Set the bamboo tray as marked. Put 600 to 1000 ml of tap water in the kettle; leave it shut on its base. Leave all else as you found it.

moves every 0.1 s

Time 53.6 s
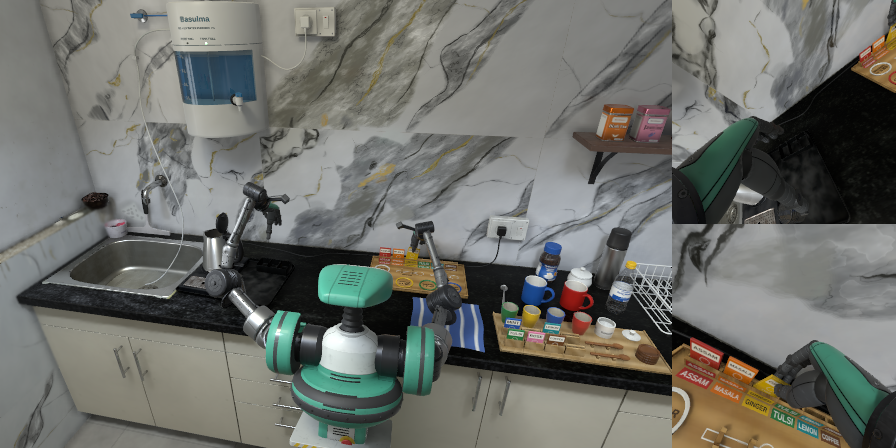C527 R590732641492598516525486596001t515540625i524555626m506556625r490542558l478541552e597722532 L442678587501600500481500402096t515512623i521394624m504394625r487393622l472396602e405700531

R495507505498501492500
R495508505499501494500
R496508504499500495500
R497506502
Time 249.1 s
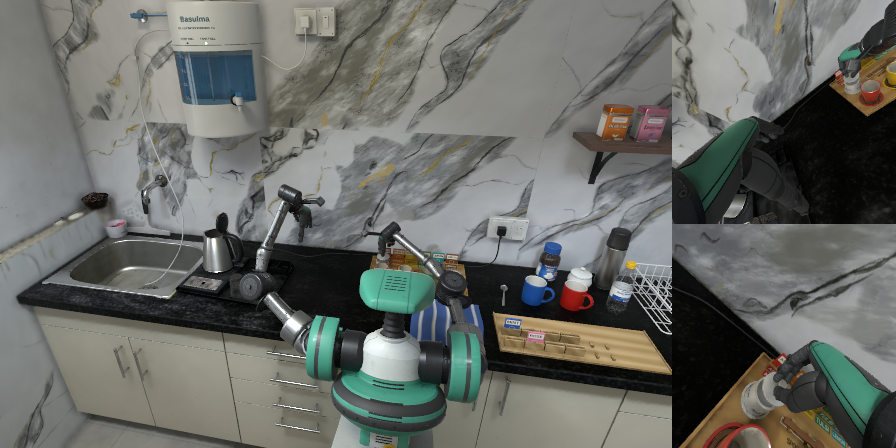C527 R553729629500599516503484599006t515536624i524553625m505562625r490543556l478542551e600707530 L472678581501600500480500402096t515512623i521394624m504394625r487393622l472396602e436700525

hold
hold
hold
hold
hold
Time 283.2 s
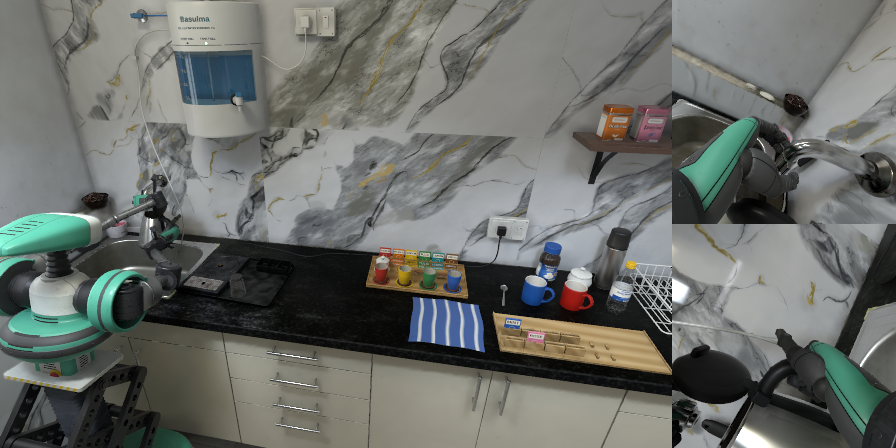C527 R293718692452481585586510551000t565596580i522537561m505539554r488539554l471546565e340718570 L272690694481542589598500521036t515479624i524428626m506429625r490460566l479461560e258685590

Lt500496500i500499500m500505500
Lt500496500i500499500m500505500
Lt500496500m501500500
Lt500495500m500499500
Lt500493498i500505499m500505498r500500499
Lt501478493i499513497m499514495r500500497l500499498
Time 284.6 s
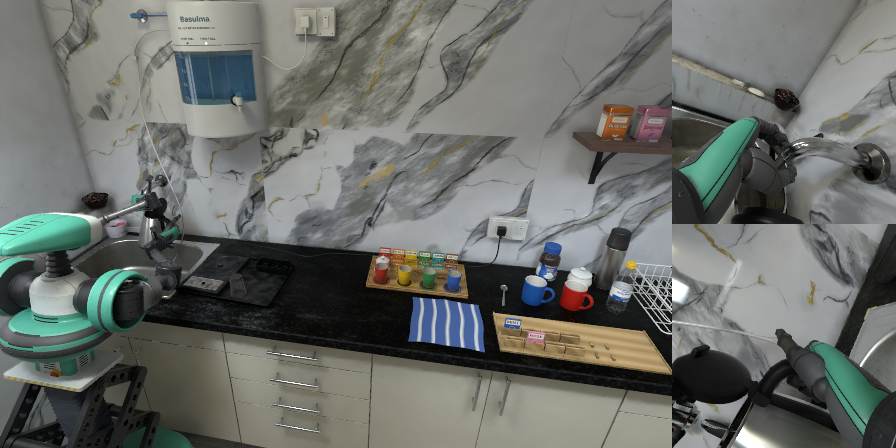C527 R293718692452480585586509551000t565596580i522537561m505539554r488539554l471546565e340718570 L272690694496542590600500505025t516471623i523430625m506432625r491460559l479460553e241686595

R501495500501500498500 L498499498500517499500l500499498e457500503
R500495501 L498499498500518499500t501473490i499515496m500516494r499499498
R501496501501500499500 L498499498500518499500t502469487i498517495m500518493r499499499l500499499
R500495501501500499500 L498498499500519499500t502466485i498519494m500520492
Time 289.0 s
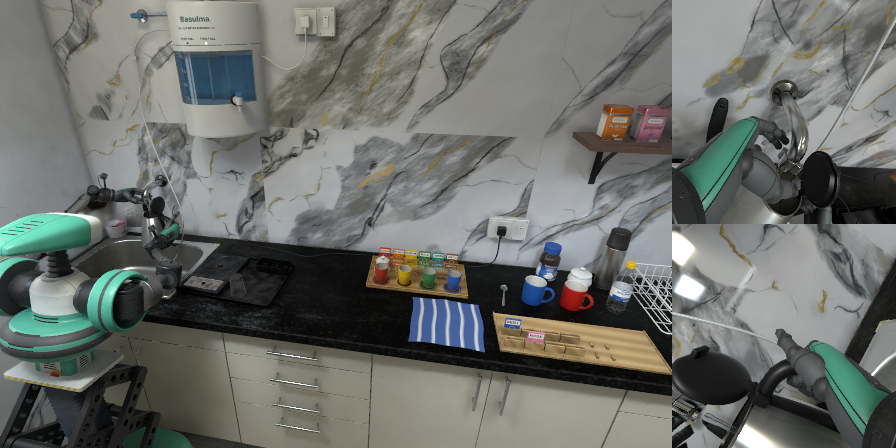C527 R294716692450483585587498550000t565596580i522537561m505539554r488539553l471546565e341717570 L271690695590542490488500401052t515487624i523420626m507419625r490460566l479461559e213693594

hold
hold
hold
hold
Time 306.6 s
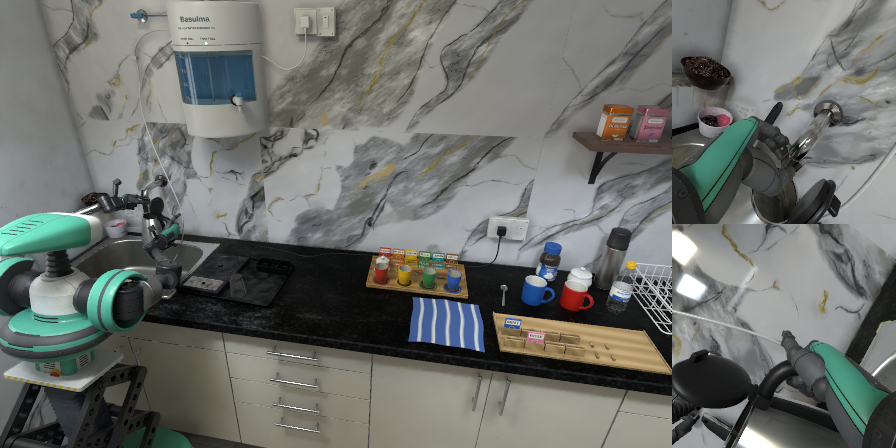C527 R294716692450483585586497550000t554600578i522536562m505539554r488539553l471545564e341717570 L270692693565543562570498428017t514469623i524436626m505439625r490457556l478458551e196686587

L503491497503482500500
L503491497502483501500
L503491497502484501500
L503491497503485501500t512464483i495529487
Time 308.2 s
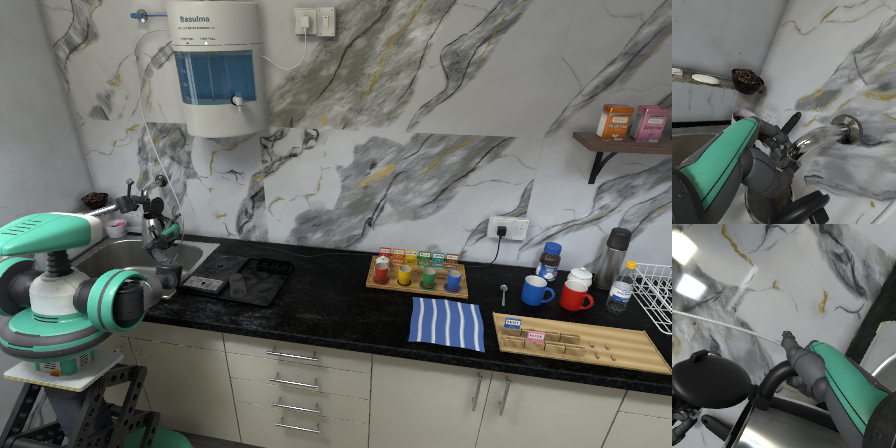C527 R294716692450483585586497550000t554600578i522536562m505539554r488539553l471545564e341717570 L271692693540544581590498456023t511471623i526431627m505435626r490457556l478458551e209685592

Lt502502500i499498499m501498499
Lt503509501i499493499m501492499r500502504l501502502
Lt504516502i499489499m502485499l500501503
Lt505518501m502484498r500502507l501502506
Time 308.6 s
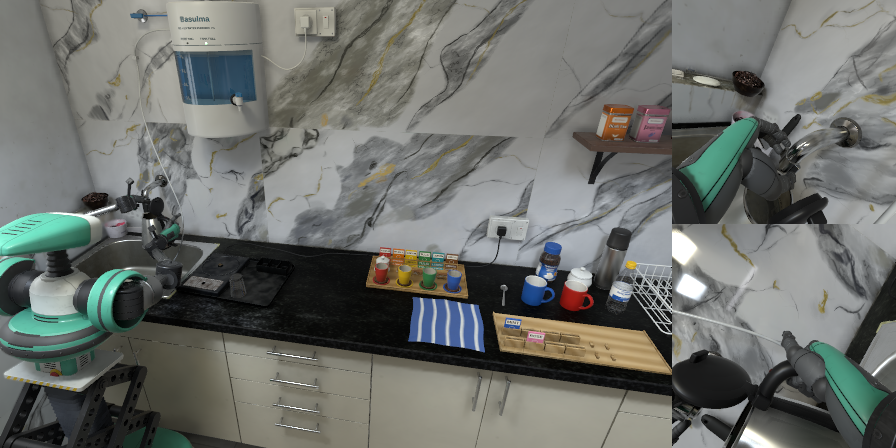C527 R294716692450483585586497550000t554600578i522536562m505539554r488539553l471545564e341717570 L271690693539543582590499457040t513480624i524424626m506426625r490459559l478459553e210685592

Lt503511501m501491500l500501504
Lt500501500i500499500m500499500r500500504
Lt499497500m500503501r500500502l500500502
Lr500500502
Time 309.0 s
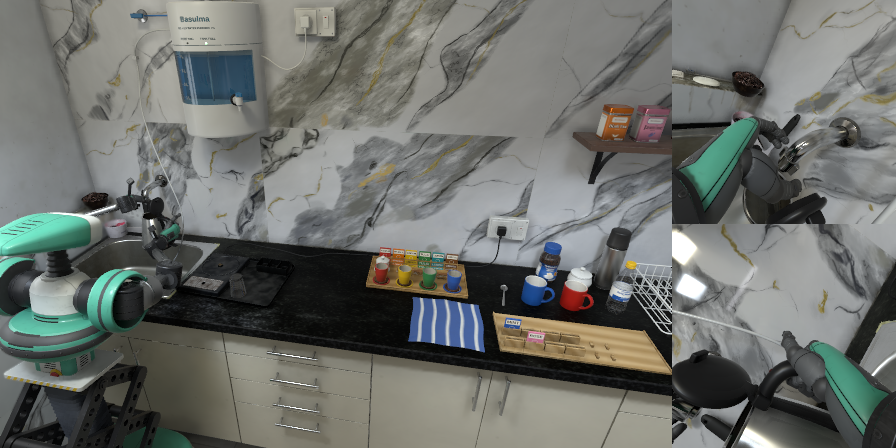C527 R294716692450483585586497550000t554600578i522536562m505539554r488539553l471545564e341717570 L271690693539543582590500457055t515489624i524419625m506418625r490459564l478460557e210685593

Lt500498500
Ll500500501
Lr500500501
L498495493e494496497
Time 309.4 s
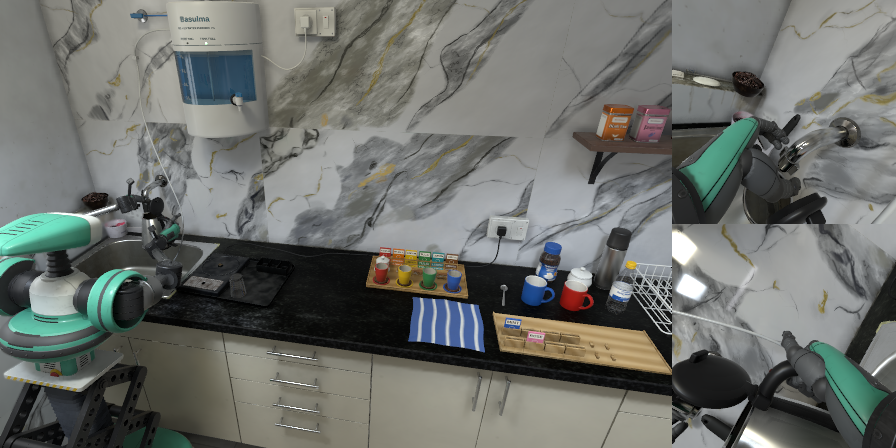C527 R294716692450483585586497550000t554600578i522536562m505539554r488539553l471545564e341717570 L271690693539543582590500457052t515487624i524419625m506420626r490459566l478460559e210685593

L494491485e488494495
R501493494 L491487475501501501500l501501501e480493492
R504491487 L490485467501504503500
R509488479 L495489464501507506500
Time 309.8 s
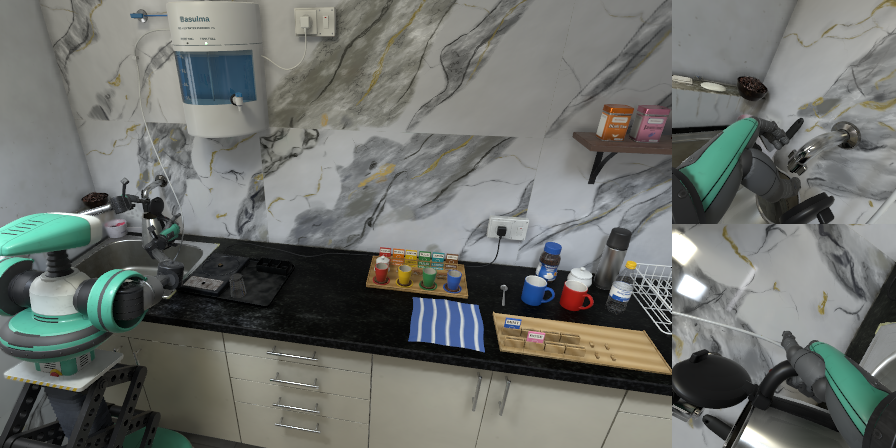C527 R294716690450483585587497550000t554600578i522536562m505539554r488539553l471545564e344718570 L268687685540543581590501456052t515487624i524419625m506420626r490459566l479461560e203683590

R513485472500499502500e541501494 L502493467501511509500
R515481467e544499491 L509499470501514511500
R516480464e544499488 L511502473501516512500
R516480462500498503500e541500485 L511502474501516513500
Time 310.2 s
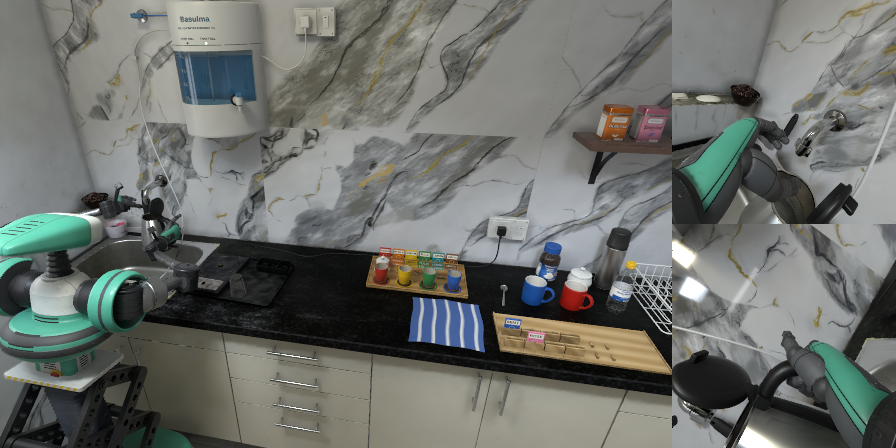C527 R300711679450484585586496550000t554600578i521536562m505539554r488539553l471545564e360718566 L271687673547548574579514441052t515487624i524419625m506420626r490459566l479461560e194683586

R518481462e539499484 L511503474501515513500
R522482464501499503500e537498482 L511502474501515512500
R525482466501500503500e535497481 L512503475501515512500
R530484469501501503500l500500499e534497479 L511502476501516512500
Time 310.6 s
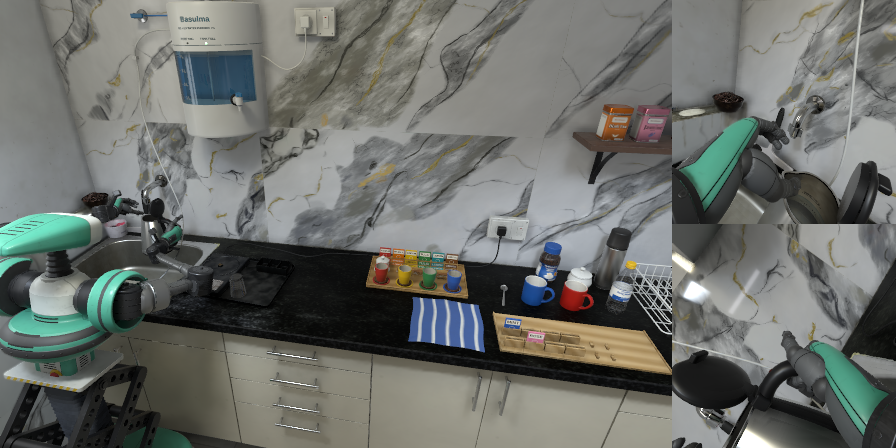C527 R308706664449484584586496551000t554600578i521536562m505539554r488539553l471545564e375717559 L275689664552556565562527426052t515487624i524419625m506420626r490459566l479461560e189682582

R535485472501503503500e533496477 L512503475501516512500
R539488474500504503500e532496475 L511503474501515512500
R542488477500504503500e531495474 L512503475501515512500
R543490479500504503500e529495473 L512503475501515513500
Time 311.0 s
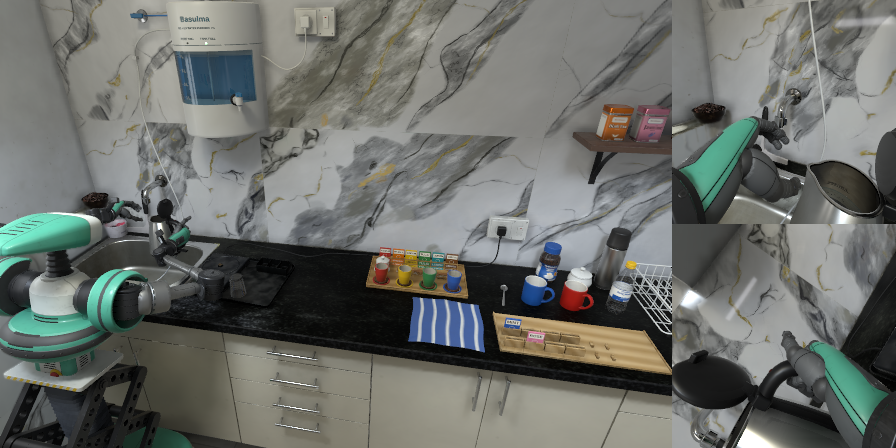C527 R323703654453484587588496547000t554600578i521536562m505539554r488539553l471545564e388715549 L280691654555564554540537416052t515487624i524419625m506420626r490459566l479461560e185682579

R544491480501504503500e527494472 L512503475501515513500
R543490480501504503500e525492471 L512502475501515512500
R543490480501505503500e523492470 L512502475500516512500
R543490480500505503500e521491469 L511502475501516512500
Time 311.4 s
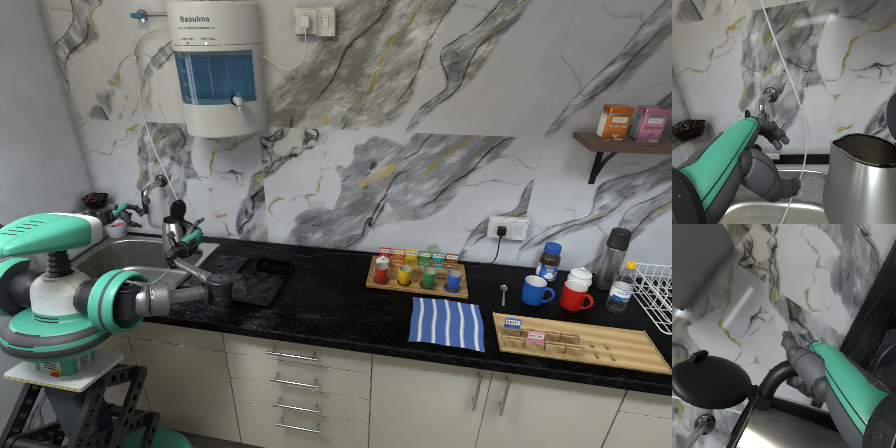C527 R341701647458483589591495542000t554600578i521536562m505539554r488539553l471545564e399713537 L285694644553573543514543411052t515487624i524419625m506420626r490459566l479461560e182681577

R543491480500505503500e520490468 L511503475501515512500
R543491481500504503500e518490467 L512504475501515512500
R542493481500504503500e515490467 L513504475501515512500
R541495482500505503500e513490468 L512503475501516512500
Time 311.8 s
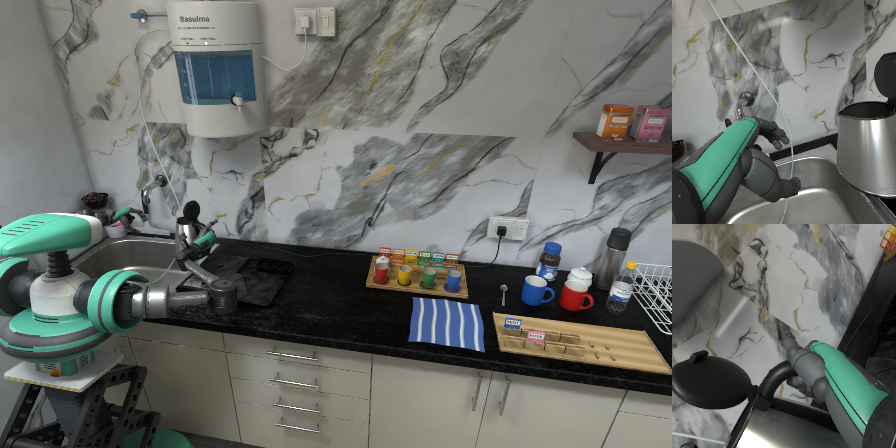C527 R358699640463484592593495536000t554600578i521536562m505539554r488539553l471545564e406709524 L290696635548581534488544411052t515487624i524419625m506420626r490459566l479461560e182679576

R538498484500505503500e510491472 L512503474501515513500
R535502486500504503500e508493475 L512503475500515513500
R534503488501504503500e506493477 L512503475500515512500
R534505489501504504500 L512503476501516512500
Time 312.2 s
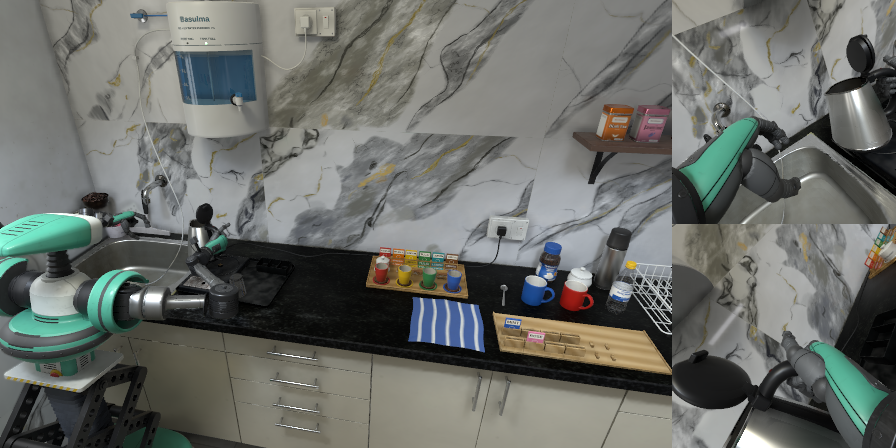C527 R373701634469484594595495531000t554600578i521536562m505539554r488539553l471545564e409706513 L295698625539589525462540416052t515487624i524419625m506420626r490459566l479461560e183676576

R533505489500504504500 L512503475501516512500
R528505490500504504500 L512503475501515512500
R522503492 L513503475501515512500
R513500495501502503500 L512504475501514511500
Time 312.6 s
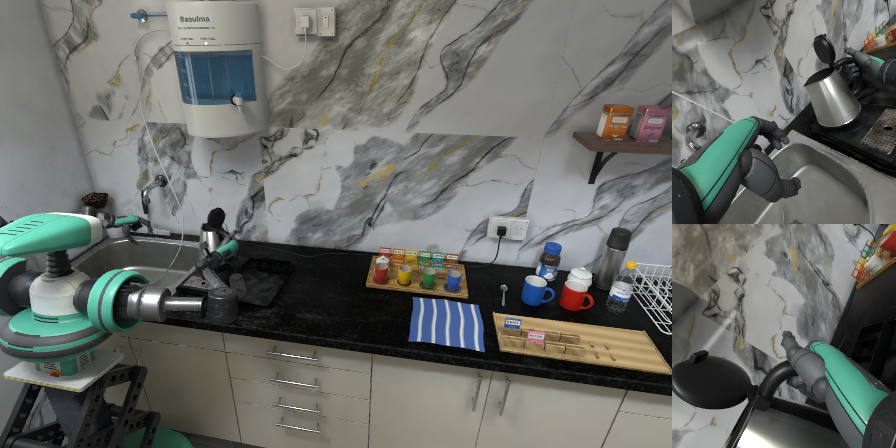C527 R385705631473483595596496526000t554600578i521536562m505539554r488539553l471545564e410704506 L300700615528594520439533428052t515487624i524419625m506420626r490459566l479461560e187672578

R506497497 L510504478500513510500
L507502483500510508500
R499496499500500504500 L503500491
hold
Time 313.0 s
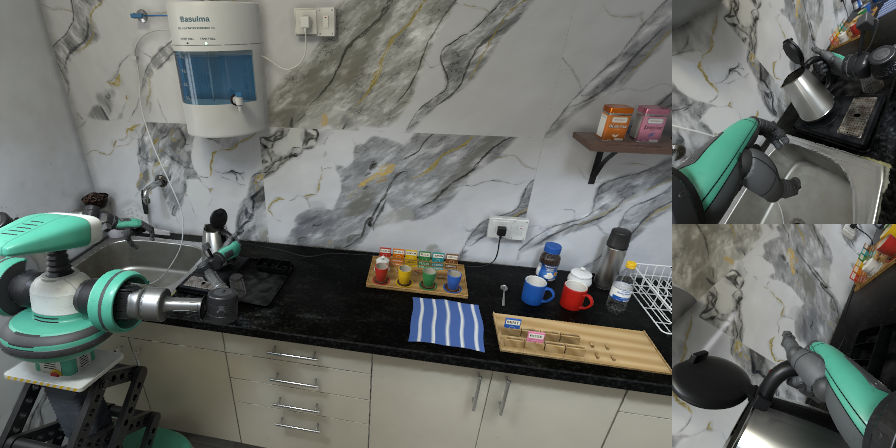C527 R387705630475483595597496525000t554600578i521536562m505539554r488539553l471545564e410704505 L303702609519597517427526437052t515487624i524419625m506420626r490459566l479461560e191670580

hold
hold
hold
hold
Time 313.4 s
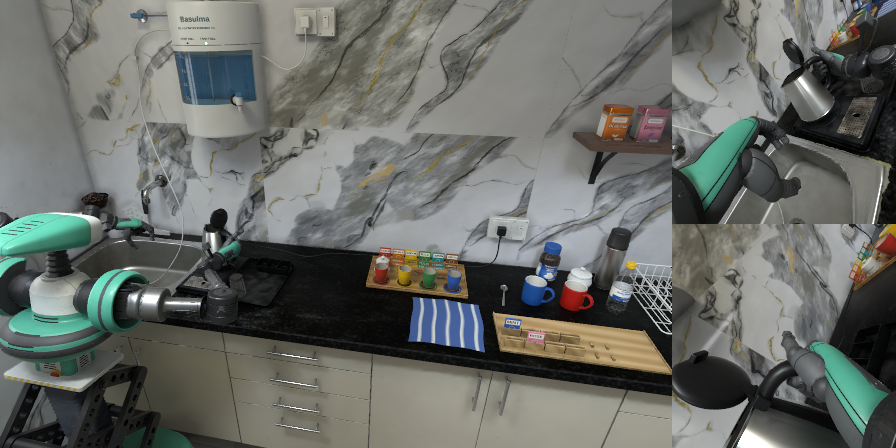C527 R387705630475483595597497525000t554600578i521536562m505539554r488539553l471545564e411704505 L303702609520597516427526437052t515487624i524419625m506420626r490459566l479461560e191670580

R498495498 L499498498
hold
hold
hold
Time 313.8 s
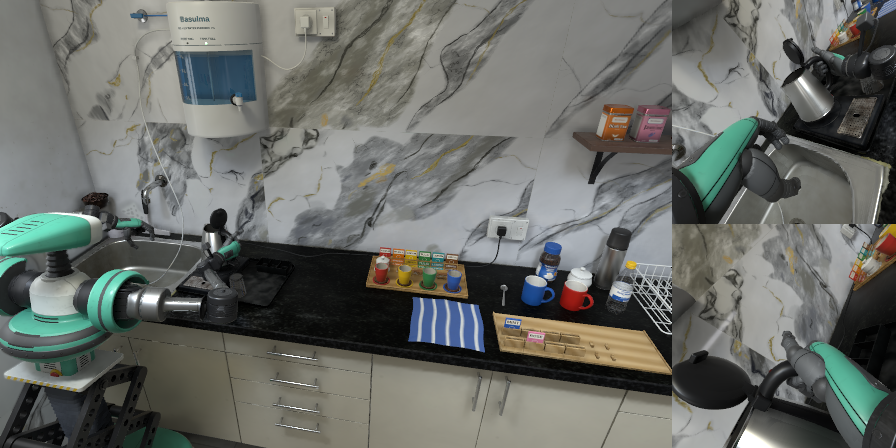C527 R387705630474483595597497525000t554600578i521536562m505539554r488539553l471545564e411704505 L303701609520597516427526437052t515487624i524419625m506420626r490459566l479461560e191670580

R502500498
R504504497 L499499498
R504508496500500504500
R502507497
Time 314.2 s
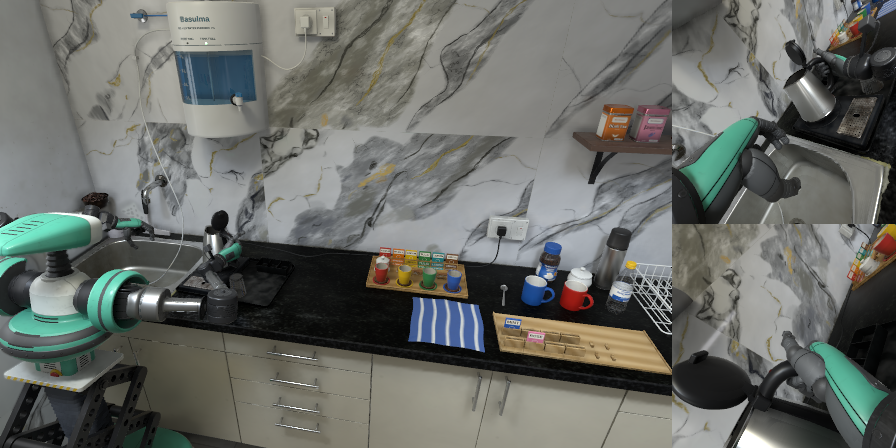C527 R388708630475483595597497525000t554600578i521536562m505539554r488539553l471545564e411704504 L303701609520597516427526437052t515487624i524419625m506420626r490459566l479461560e191670580

R500505498500500503500
R498504499500500502500
R497504500499500501500
R497504500
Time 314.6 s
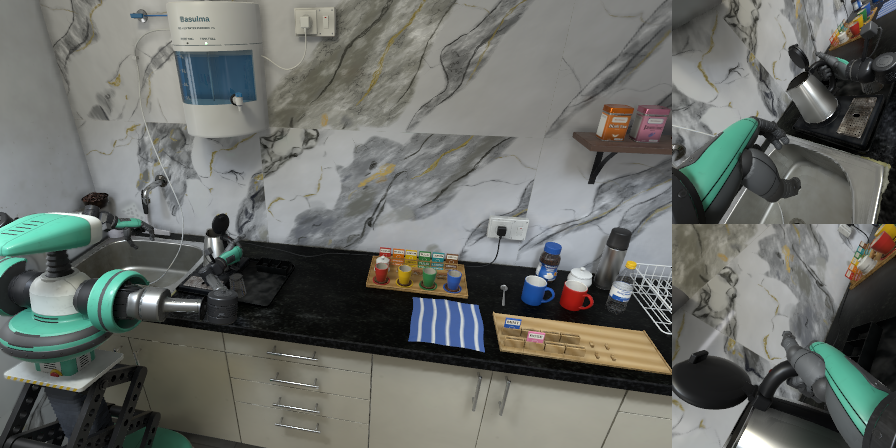C527 R388711630474484595597497525000t554600578i521536562m505539554r488539553l471545564e410705504 L303701609520597516427526437052t515487624i524419625m506420626r490459566l479461560e191670580

R498501500
hold
hold
hold
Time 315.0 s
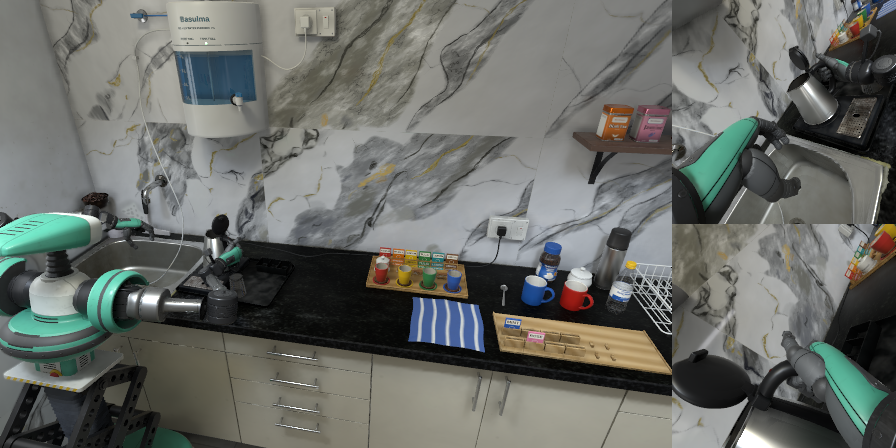C527 R388712630474484595597496525000t554600578i522536561m505539554r488539553l471545564e410705505 L303701609520597517427526437052t515487624i524419625m506420626r490459566l479461560e191670580

R500501499500500499500i501502496m500502497r500502498l500500499 L499499499
Rt502500500i500503509m500501512r500500511l500501503
Rt503499500i500517531m500511537r500510535l499508516
Rt508497501i501541542m499539553r499532548l497522525
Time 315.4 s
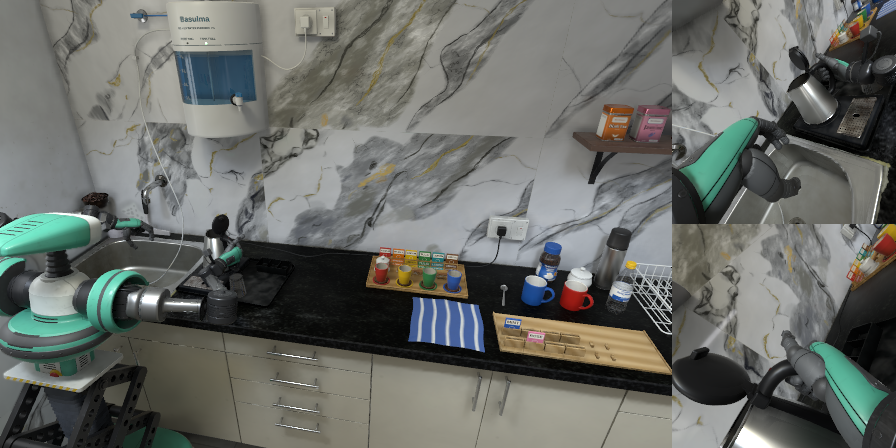C527 R388712630474485595597495525000t555600578i522539574m506539570r488538568l471546570e410705505 L303701609520597517427526437052t515487624i524419625m506420626r490459566l479461560e191670579

Rt508496502i501540530m499543541r499539537l497522521
Rt507497501i501528511m498532518l498514509
Ri501511502m500514504r499513504l500506502
Rr499504501
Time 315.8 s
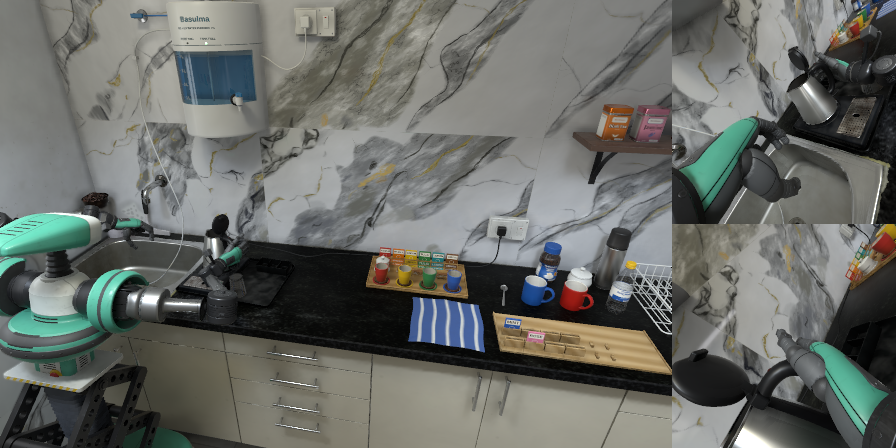C527 R388712630474484595597496525000t564596579i523580604m504582611r487577605l468567591e410705505 L303701609520597517427526437052t515487624i524419625m506420626r490459566l479461560e191670579

Ri500501500
Rr500501500
hold
hold
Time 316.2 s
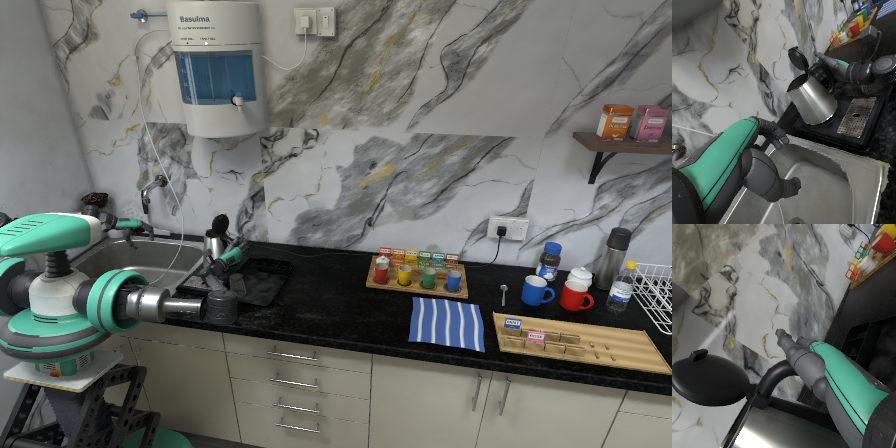C527 R388712630474485595597496525000t564596579i523581605m504584611r487578606l469569591e410705505 L303701609520597517427526437052t515487624i524419625m506420626r490459566l479461560e191670579

R500499499
R503499496
R506499493
R508498491
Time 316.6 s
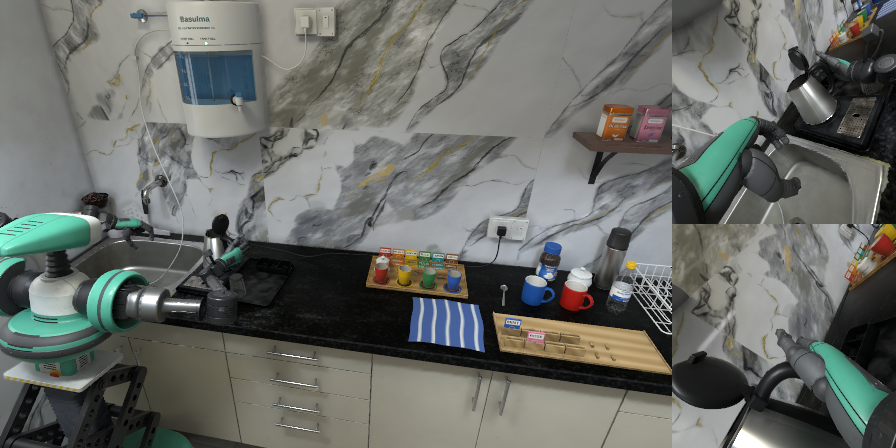C527 R389712628474485595597496525000t564596579i523581605m504584611r487578606l469569591e410704503 L303701609520597517427526437052t515487624i524419625m506420626r490459566l479461560e191670579

R508497491
R506491492501499500500
R502483494503497500500
R499471496504495499500
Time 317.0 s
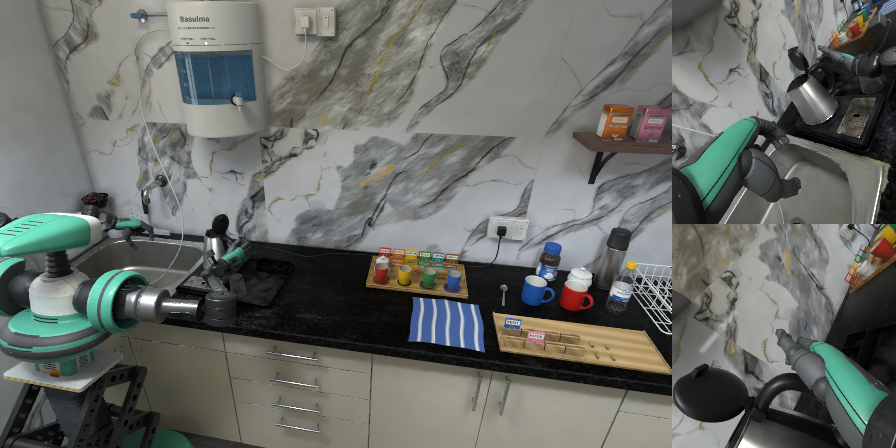C527 R391709625473483595596495527000t564596579i523581605m504584611r487578606l469569591e411702499 L303701609520597517427526437052t515487624i524419625m506420626r490459566l479461560e191670579

R496463497505494498500
R495457497506494498500
R495457497507494498500
R496456498507493498500
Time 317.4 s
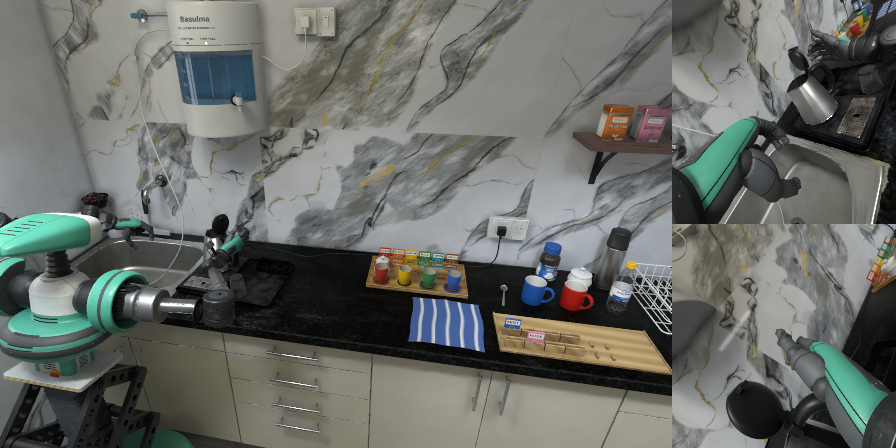C527 R389693624465477591594490534000t564596579i523581605m504584611r487578606l469569591e411699495 L303701609520597517427526437052t515487624i524419625m506420626r490459566l479461560e191670579

R494458499506493498500
R490461502506493498500
R483467506505493498500
R475478513503494499500
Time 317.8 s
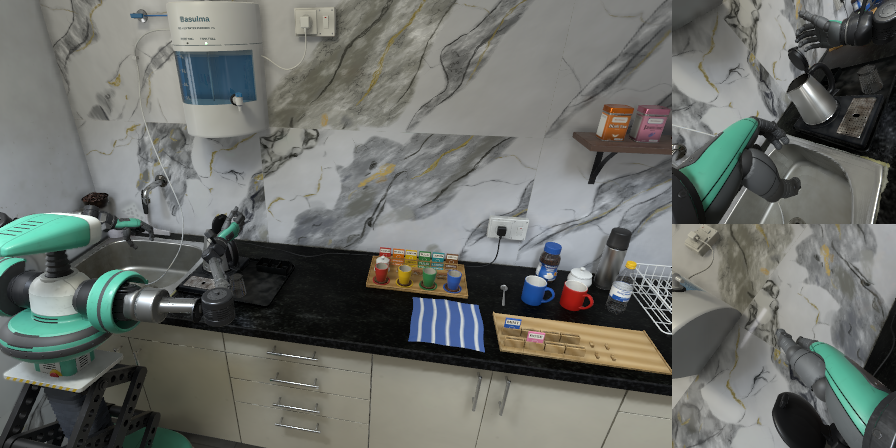C527 R385678624455471584589485542000t564596579i523581605m504584611r487578606l469569591e411697496 L303701608520597517427526437052t515487624i524419625m506420626r490459566l479461560e191670579

R470488517501495500500
R467495520500495500500e499507530
R467497520500495500500e497506531 Le500497498
R467498521500495500500e496506532
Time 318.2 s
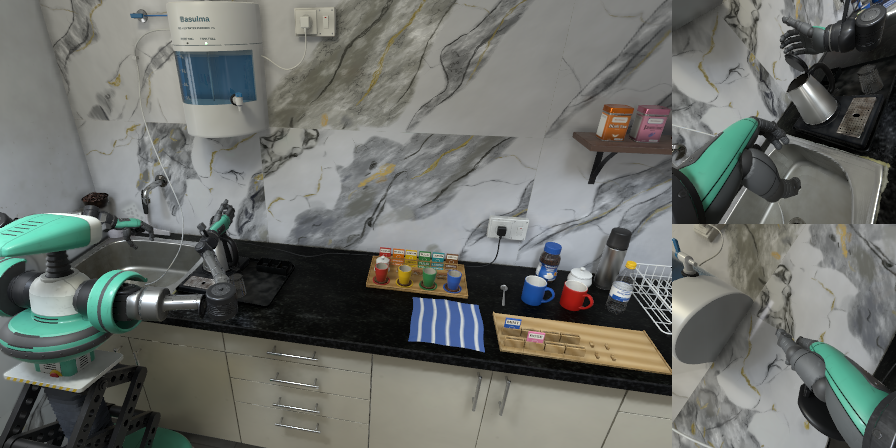C527 R372674632449470581586484548000t564596579i523581605m504584611r487578606l469569591e411700507 L303701609520597517427526437052t515487624i524419625m506420626r490459566l479461560e191670579

R468498520500496500500
R468499520500496500500
R468499520500496500500
R468499520500496500500
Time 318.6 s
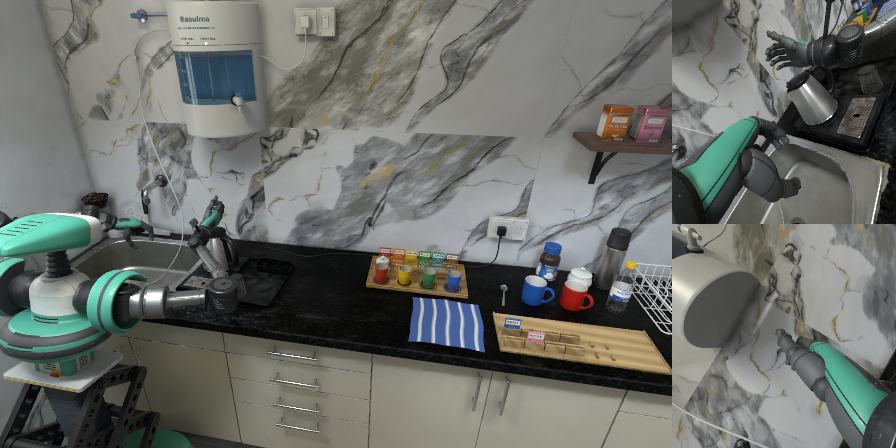C527 R359674640444470578583484553000t564596579i523581605m504584611r487578606l469569591e408703520 L303701608520597517427526437052t515487624i524419625m506420626r490459566l479461560e191669579

R470501518500496500500
R480507512500497500500
R490513505
R498514501
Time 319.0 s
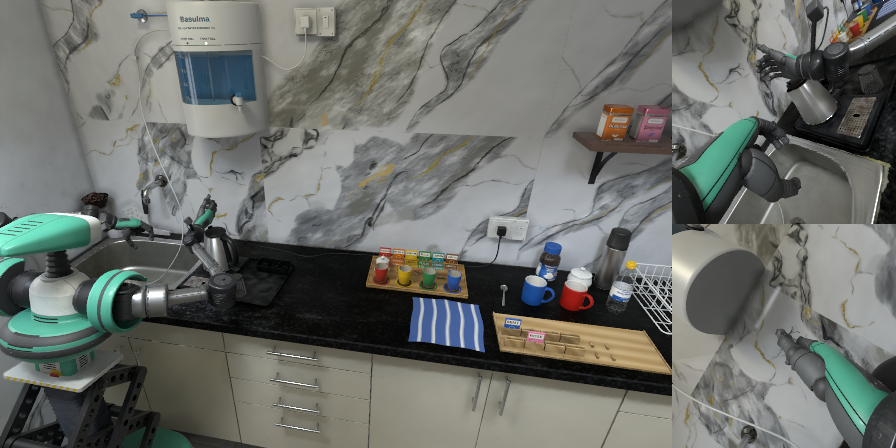C527 R350676645441470575581484557000t564596579i523581605m504584611r487578606l469569591e405706527 L302701609520597517427526437052t515487624i524419625m506420626r490459566l479461560e191669579

R500512499
R501510499
R500510499
R500510500e500500500
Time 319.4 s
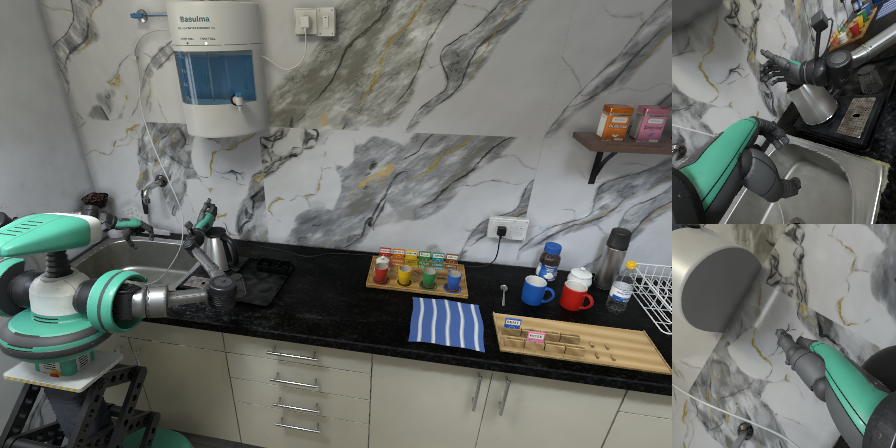C527 R350680645441470575581483557000t564596579i523581605m504584611r487578606l469569591e405708527 L303701608520597517427526437052t515487624i524419625m506420626r490459566l479461560e191669579

R500512500
R501510501
R501507501
R500499502
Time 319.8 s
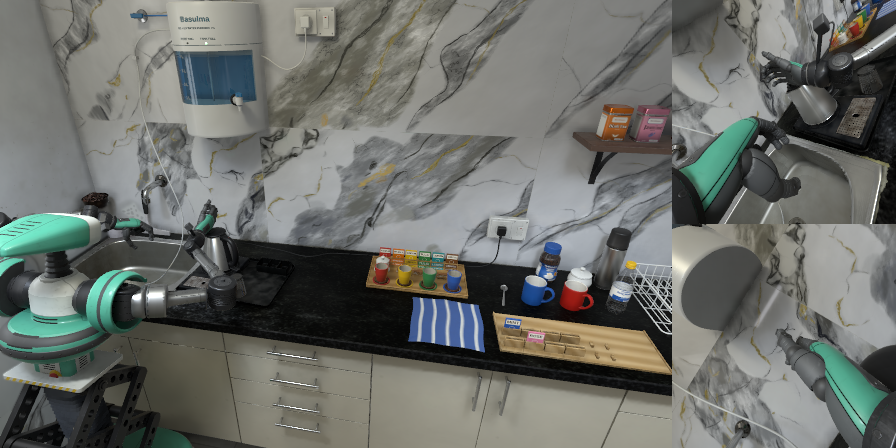C527 R351682645441472575581482557000t564596579i523581605m504584611r487578606l469569591e405707527 L303701608520597517427526437052t515487624i524419625m506420626r490459566l479461560e191670579

R499487501
R501476498
R507471491500499501500
R520478478498498501500
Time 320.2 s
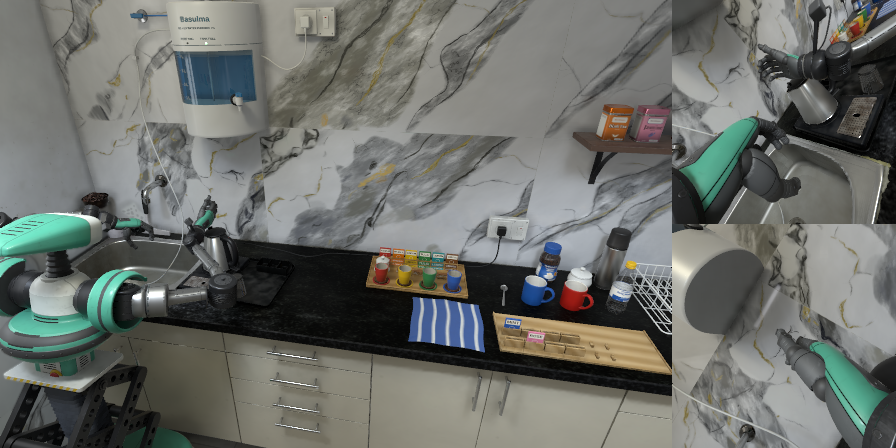C527 R352675644441471575580484557000t564596579i523581605m504584611r487578606l469569591e406704526 L302701609520597517427526437052t515487624i524419625m506420626r490459566l479461560e190670579

R532488467497498500500
R538497460496497499500
R539498459496497499500
R538498459496497499500
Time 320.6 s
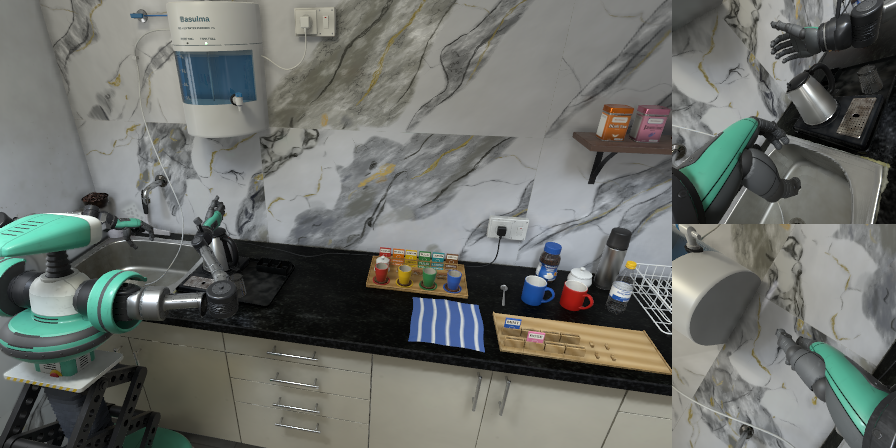C527 R365672629438475575578487561000t564596579i523581605m504584611r487578606l469569591e411699505 L303701608520597517427526437052t515487624i524419625m506420626r490459566l479461560e191670579

R537498460496497499500
R535499462496497499500
R533498466496497499500
R526499474
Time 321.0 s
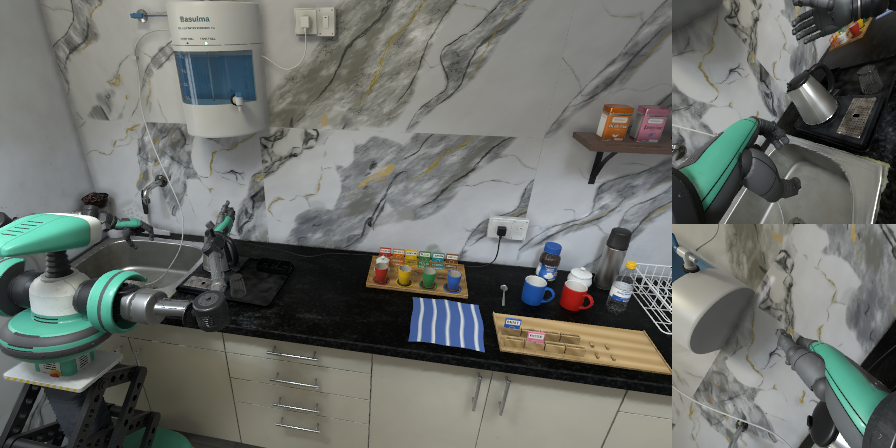C527 R379672614435480573576489564000t564596579i523581605m504584611r487578606l469569591e409692482 L303701608520597517427526437052t515487624i524419625m506420626r490459566l479461560e190670579

R518499482498499500500
R509500491499499500500
hold
hold
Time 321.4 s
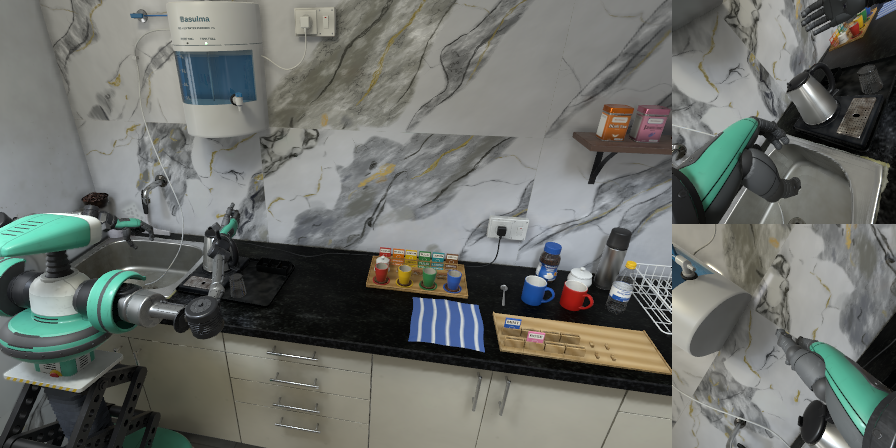C527 R384672609434482573575491565000t564596579i523581605m504584611r487578606l469569591e407692476 L303701608520597517427526437052t515487624i524419625m506420626r490459566l479461560e190670579

R500499500
hold
hold
hold
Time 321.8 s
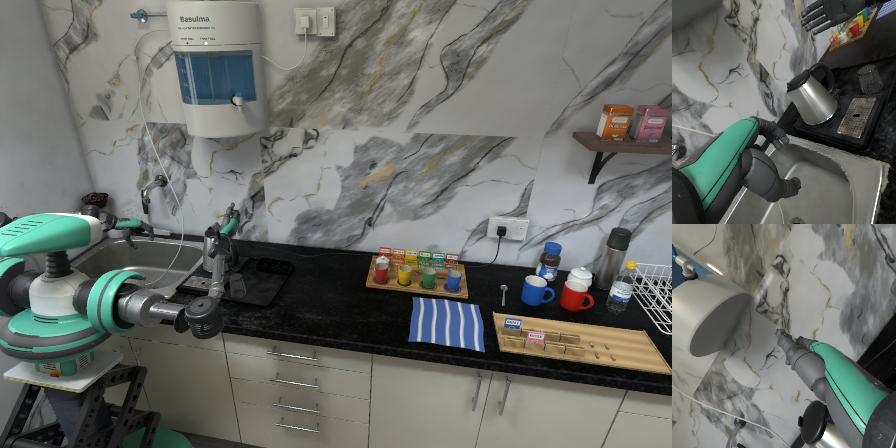C527 R384672609434482573575490565000t564596579i523581605m504584611r487578606l469569591e407692476 L303701608520597517427526437052t515487624i524419625m506420626r490459566l479461560e191670579

hold
hold
hold
hold
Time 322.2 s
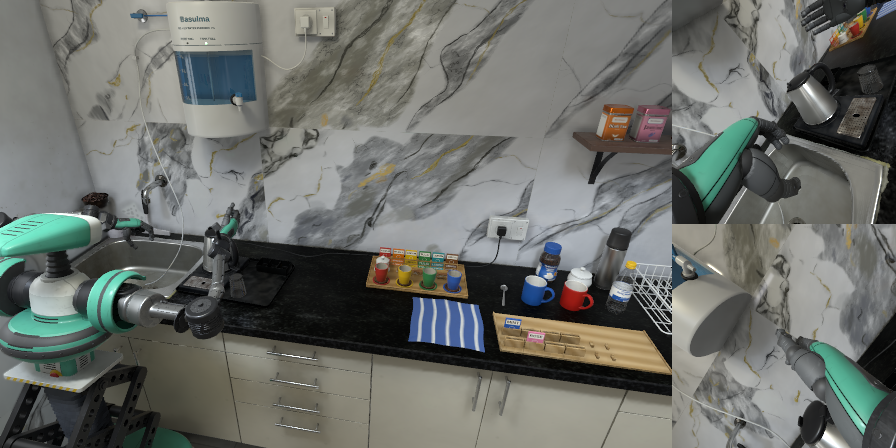C527 R384672609434482573575490565000t564596579i523581605m504584611r487578606l469569591e407692476 L303701609520597517427526437052t515487624i524419625m506420626r490459566l479461560e191670579

done
